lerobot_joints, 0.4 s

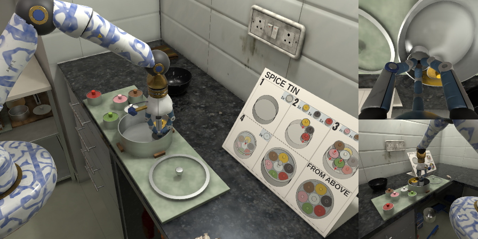R joints -14 39 -26 92 20 53 -78, 565 -40 73, 0 -1 -100, 50 86 -1, 10, tips 0 -11 147, 12 7 147, -12 7 146. Torso joints 540. Base. Camera 179 -788 766, 42 68 -61, 85 -52 0
{"j1.pos": -13.7, "j2.pos": 39.4, "j3.pos": -25.8, "j4.pos": 92.0, "j5.pos": 19.7, "j6.pos": 53.2, "j7.pos": -78.5, "grip.pos": 7, "thumb_x.pos": 0.0, "thumb_y.pos": -10.7, "thumb_z.pos": 146.5, "index_x.pos": 11.9, "index_y.pos": 7.4, "index_z.pos": 146.6, "middle_x.pos": -12.0, "middle_y.pos": 7.3, "middle_z.pos": 146.1, "t1.pos": 540.3, "forward.pos": 0.0, "left.pos": 0.0, "turn_left.pos": 0.0}

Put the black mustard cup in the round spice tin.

{"j1.pos": -14.3, "j2.pos": 37.4, "j3.pos": -26.3, "j4.pos": 91.4, "j5.pos": 18.6, "j6.pos": 55.6, "j7.pos": -77.5, "grip.pos": 11, "thumb_x.pos": 0.0, "thumb_y.pos": -14.3, "thumb_z.pos": 145.8, "index_x.pos": 15.3, "index_y.pos": 8.7, "index_z.pos": 146.0, "middle_x.pos": -15.3, "middle_y.pos": 8.6, "middle_z.pos": 145.5, "t1.pos": 540.3, "forward.pos": 0.1, "left.pos": 0.0, "turn_left.pos": 0.0}
